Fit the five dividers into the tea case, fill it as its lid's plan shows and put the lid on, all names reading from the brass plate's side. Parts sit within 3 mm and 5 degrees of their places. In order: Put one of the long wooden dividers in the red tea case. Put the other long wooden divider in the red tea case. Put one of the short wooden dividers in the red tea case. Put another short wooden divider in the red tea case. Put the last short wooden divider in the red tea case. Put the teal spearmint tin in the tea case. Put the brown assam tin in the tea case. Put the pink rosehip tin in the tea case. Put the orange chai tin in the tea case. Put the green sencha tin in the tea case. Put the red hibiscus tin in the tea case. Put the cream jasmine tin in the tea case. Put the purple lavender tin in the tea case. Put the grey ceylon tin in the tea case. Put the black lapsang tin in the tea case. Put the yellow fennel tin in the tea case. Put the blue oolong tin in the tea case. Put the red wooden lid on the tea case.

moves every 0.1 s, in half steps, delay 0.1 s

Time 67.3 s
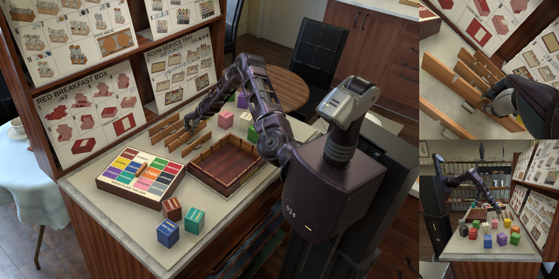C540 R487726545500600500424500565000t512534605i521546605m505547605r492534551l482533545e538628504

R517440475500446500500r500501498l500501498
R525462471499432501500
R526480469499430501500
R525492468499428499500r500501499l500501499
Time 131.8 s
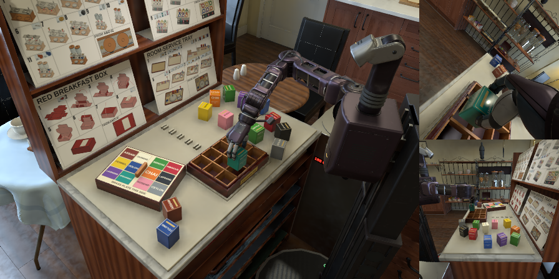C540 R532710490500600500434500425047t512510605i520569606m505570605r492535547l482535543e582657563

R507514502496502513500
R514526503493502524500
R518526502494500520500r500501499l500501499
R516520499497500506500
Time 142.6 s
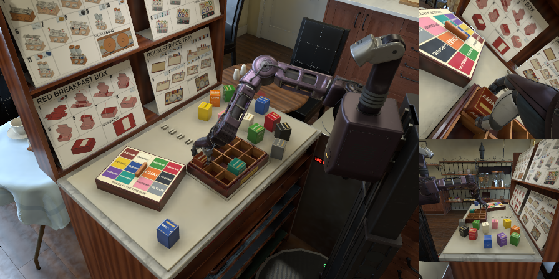C540 R499726498501600501425501566047t512509604i520568605m506568605r492536547l482535542e552646527

Rt499498500i500502500m500502500
R501494499t499496500i500504500m500504500
R503478497t500494500i500508500m500508500r500500501l500500501
R504460504t500498500i500503500m500503500r500499502l500500502
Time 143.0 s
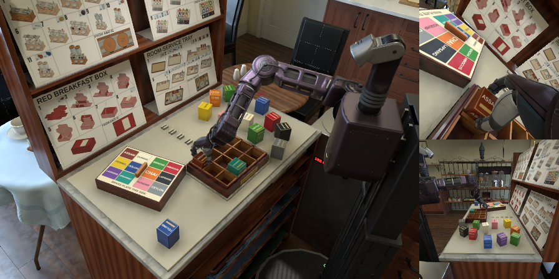C540 R498726498502600501425501566054t511505604i520571605m506571605r492535547l482535542e553645527

R514448531t501494500i500507500m499507500r500499505l500499502
R524448563t501496500r500499504l501498504e539456557
R535464594500502500500l500499502e554464576
R542484612r500500502l500500502e564482586
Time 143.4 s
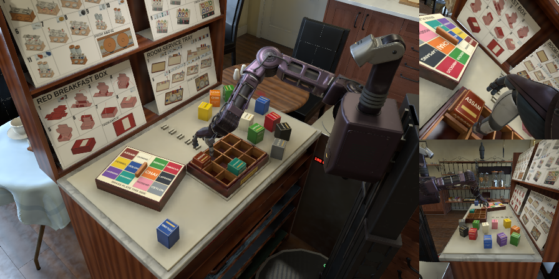C540 R502715507501600501425500566068t512499604i520579606m506579605r492534552l482533546e560637538

R545496618499502499500l500500501e571492585
R545498618r500500502e581514589
R545500618500502500500r500500502l500500501e592526589
R543500617l500500501e592538578
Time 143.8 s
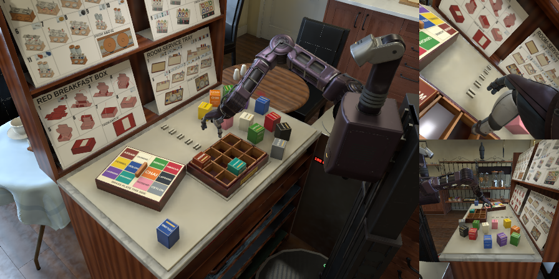C540 R510715533502600500425501567069t512498604i520580605m505580605r492534554l482533547e577639557

R543500617501502501500r500500502l500500501e596542568
R545500618r500500501l501500502e595534555
R542502610500502500500e588534543
R538502600500502500500e573526530
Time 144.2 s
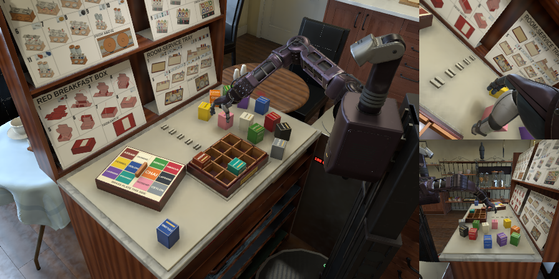C540 R519715558501600500426501567069t512498604i520580605m505580605r492534556l482533549e596647570

R528510575
R518514547501502501500
R508510520
hold
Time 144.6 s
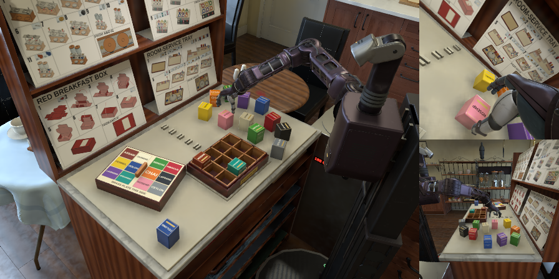C540 R524717573501600500427501568069t512498604i520580605m505580605r492534556l482533550e604649572

R501500499500500500500
hold
hold
R500514497
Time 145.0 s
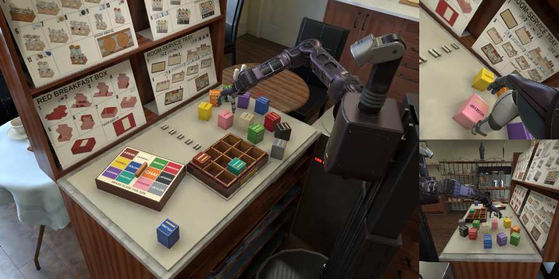C540 R525717573501600500427501568069t512498604i520580605m505580605r492534556l482533550e604649572

R500528497500502500500
R500540497
R500540497t500506500i500495500m500494500
R500534497t500512500i500489500m500488500
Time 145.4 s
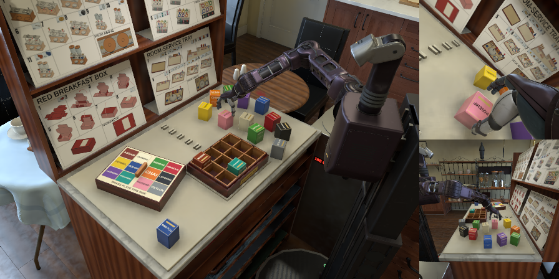C540 R524725573501600500428501569066t512500604i520578606m505578605r492534556l482533550e602652572

R501526496t500512500i500489500m500488500
R503514497t500502500i499500500m500499500
Rt501508500i499498500m500497499r500500499l500500499
Rt501516498i499494499m500493498r500500497l500500498
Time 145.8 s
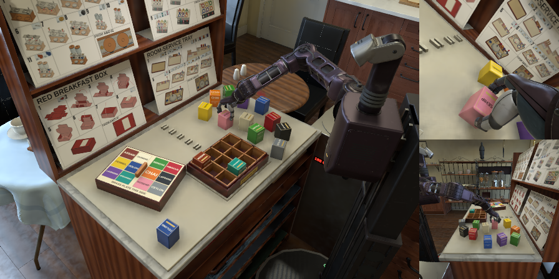C540 R525729573501600500428501569051t513507605i520572606m505571606r492534556l482533550e601654572

Rt501521497i500490499m500490498
Rl500500498
Rt501521496i500488499m499487498r500500498l501500498
Ri499488499r500500498
Rr500500498l500500498
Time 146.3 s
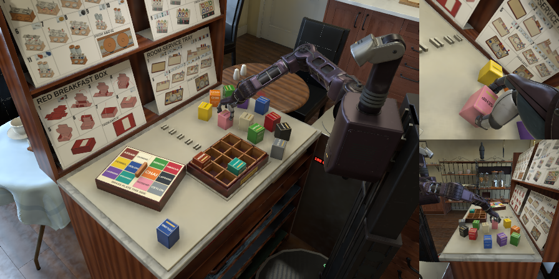C540 R525729573501600500428501569047t513510604i520569605m505569605r492534552l483533546e601654572

R500494497t501522496r500500498
R500480497
R500458497r500500498l500501498
R503428494501498501500e521472505
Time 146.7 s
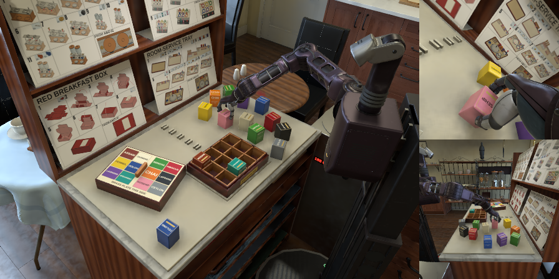C540 R524725573501600500428501569047t513510604i519569605m505569605r492534549l482534544e602653572

R507408487501492501500e534462506
R522414459500470500500r500501499l500501499
R538434430499446499500
R545458417500434500500
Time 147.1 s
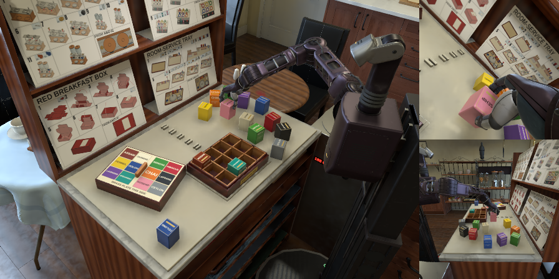C540 R529708566500600500415500553047t513510604i519569605m505569605r492534548l482535543e612647574

R545476414500430500500
R540488417499430499500t500522496r499501499
R537496420499428499500
R534500423499428499500
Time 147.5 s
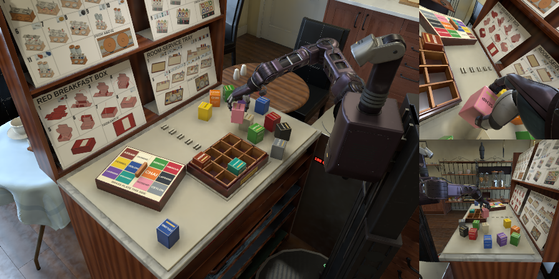C540 R538705549500600500400500505047t512510604i519569605m505569605r491535547l482535543e621649575

R531500426499428501500e516496499
R527500427499428501500e503496500
R524498430499428499500e492494500
R521500432499428499500
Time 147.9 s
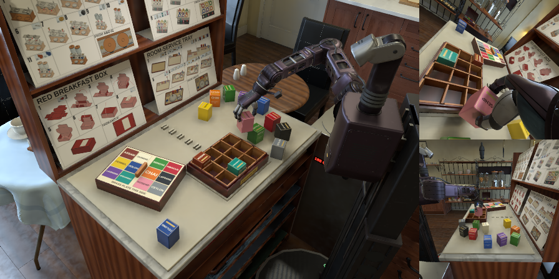C540 R544705534500600500411500455047t512510604i519569605m505569605r491535547l482535543e622648575

R517500437499430499500
R514500439499430499500
R511500442499428499500
R508502445500428500500
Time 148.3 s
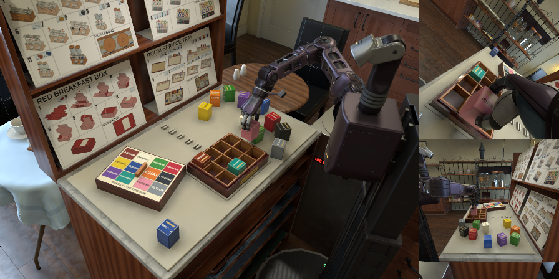C540 R547705522500600500444500417047t512510604i519569605m505569605r491535547l482535543e614647574

R504500449500428500500
R501500452499430499500e434492486
R498500455499430499500e428492480
R495500457500430500500e427496476
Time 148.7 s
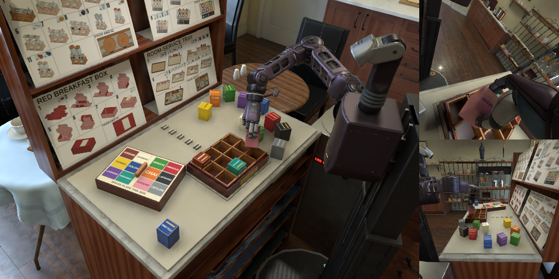C540 R547705513501600500493500400047t512510604i519569605m505569605r491535547l482535543e600645571

R492500460500430500500e426502472
R488498464500430500500e426500466
R485500467500430500500e426502461
R484502471500432500500e426504455
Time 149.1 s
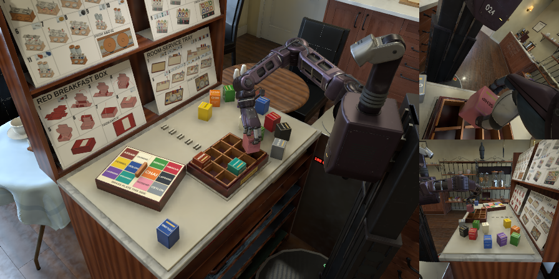C540 R545705505500600500543500410047t512510604i519569605m505569605r491535547l482535543e583646563

R482502473500436500500e429490449
R485506479500450500500e443480452
R489506486500464500500e461478463
R496504493501482501500e481488480
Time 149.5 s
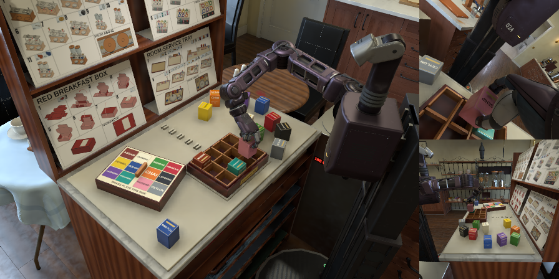C540 R541706501501600500574499432047t512510604i519569605m505569605r491535547l482535543e571643553

Rt502522496m500488497r500501500e497490494
hold
R501498499500500500500
hold
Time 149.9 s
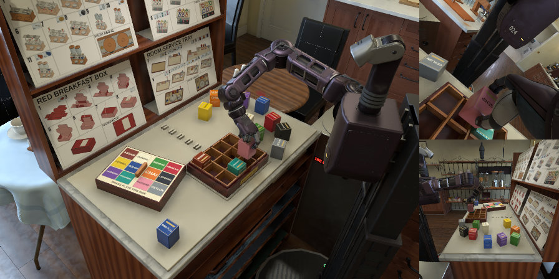C540 R541706501500600500575500434047t513510604i519569605m505569605r491536547l482535543e570642552

hold
R504508499497500508500
R510520502495500518500
R511526503494500520500
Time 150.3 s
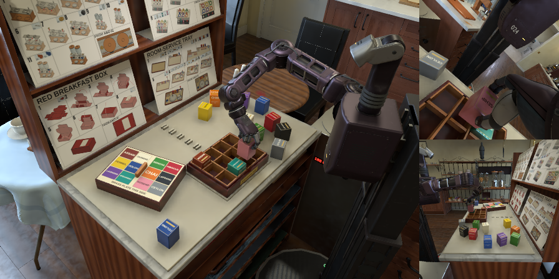C540 R542709501494600498575503434047t513510604i519569605m505569605r491536547l482535543e573643555

R510526502495500518500
R507524499497500511500
R506522497
R509520497
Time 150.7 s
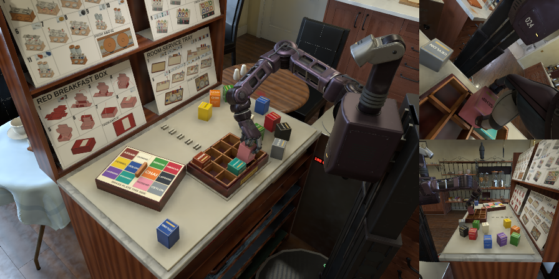C540 R543714502486599496575508434047t513510604i519569605m505569605r491536547l482535543e575646558

R513518499501500499500
R504516496503500492500
R492518494505500485500
R485526493505500482500e464516471
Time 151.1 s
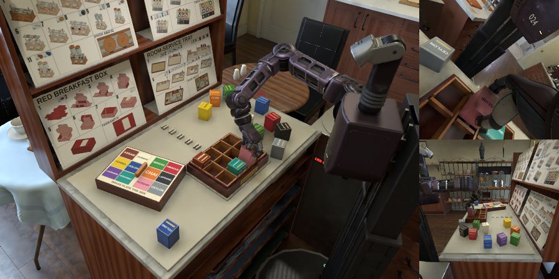C540 R544718502492600497575505434047t513510604i519569605m505569605r491536547l482535543e573648556

R486534494505500485500e468518473
R493534496503500492500
R500530497
R503520500
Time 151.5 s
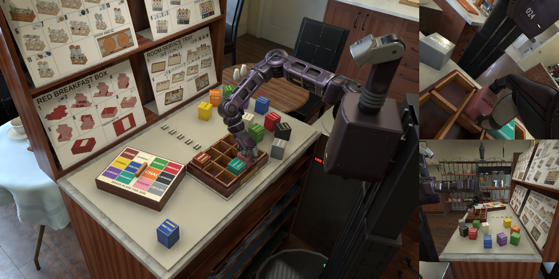C540 R542725501499600499575500434047t513510604i519569605m505569605r491536547l482535543e568652552

R501510499
R500504497
hold
hold
Rt501517498i499492500m500491499
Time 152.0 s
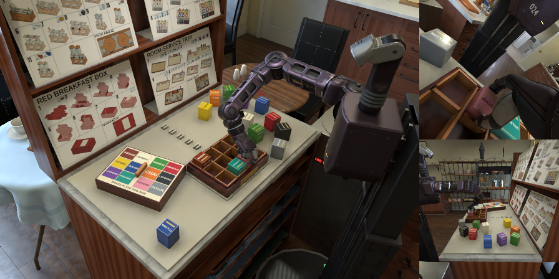C540 R542727501499600499575500434048t513509605i519569606m505569605r491536547l482535543e568653552

R501498499t500506500i500497500m500497500
Rt500499500i500501500m500501500
R500494497t500497500i500503500m500503500
R501478496t500496500i500505500m500505500
R501460501500502500500i500503500m500503500r500500501l500500501
R495448524499516501500t500492500i500508500m500508500l500499503e529468525
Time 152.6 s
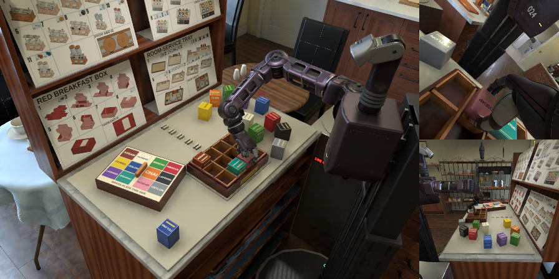C540 R542722502499600499575500434056t513505605i520574606m506574605r491536547l482535543e569651553

R489448552497532503500i500506500m500506500r500498505l500499502e550470540
R483464583496550504500r500499503l501498504e567486552
R478484601496562507500t500499500l500499503e578498555
R474496611497568508500r500499503l500500503
